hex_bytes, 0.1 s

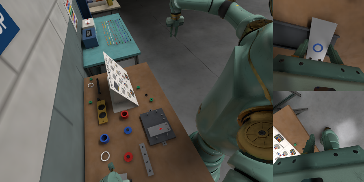R 232 485 948, 0 100 0, 100 0 6, 23. L -149 778 36, 0 100 0, 99 0 13, 59. Base. Camera 806, -7 76 65, 100 10 0

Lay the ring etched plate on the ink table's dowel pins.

800800800800800800C947FB8017ED7F87FE8018D0800800800
